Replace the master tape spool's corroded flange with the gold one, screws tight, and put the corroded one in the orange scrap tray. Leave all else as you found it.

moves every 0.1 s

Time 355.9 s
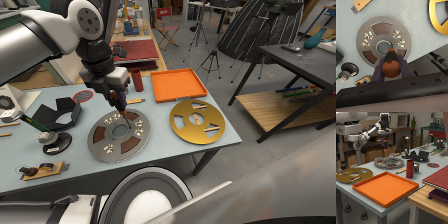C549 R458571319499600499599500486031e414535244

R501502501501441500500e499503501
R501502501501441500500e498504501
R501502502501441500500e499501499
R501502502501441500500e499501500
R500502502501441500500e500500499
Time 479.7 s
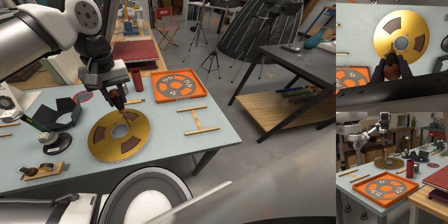C549 R458569320500600500415500447031e414535245

R499501500500442499500e500500500
R500500499500442500500e500499499
R500500499500442500500e500501500
R500500500500442500500e499502501
R500500500500442500500e499502500
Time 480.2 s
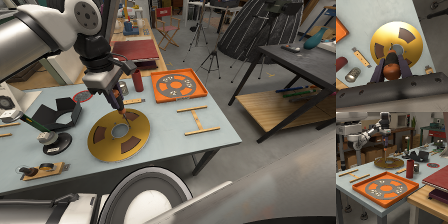C549 R458569319500600499501499400031e414535245

R500500500501442500500e499502500
R500500500501442500500e500499498
R500500500500442499500e502496497
R501500499500442499500e502497498
R501500499500442500500e499502500
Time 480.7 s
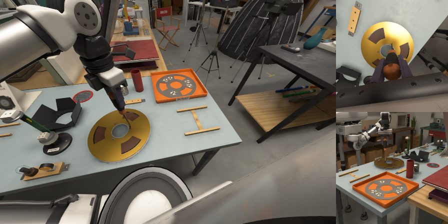C549 R458570319500600500586499449031e414535244

R500500500501442500500e499502500
R500500500500442500500e499502501
R500500500500442500500e498503503
R501499500500442500500e500500501
R501500501500441500500e502496498
